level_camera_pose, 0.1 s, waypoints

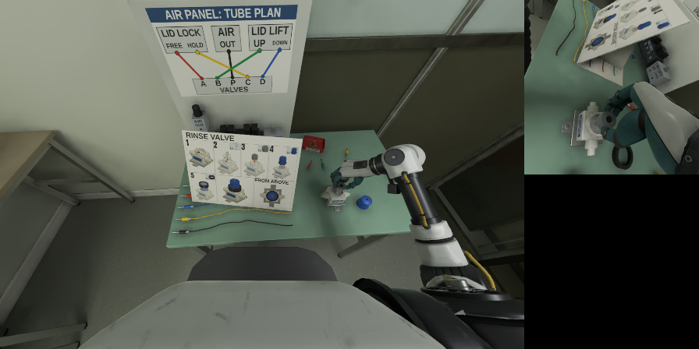R 304 579 342, 0 100 0, -93 0 37, 24, tips 15 27 124, 24 65 126, 6 65 125, -10 43 56, -22 42 51. Base. Camera 1533, 0 83 56, 100 0 0
R576645335500600500407500537024t500500500i500500500m500500500r500500500l500500500 B500500500

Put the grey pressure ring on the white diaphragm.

R576646335500600500407500537009t503511497i499494499m500496499r500500499l501499500
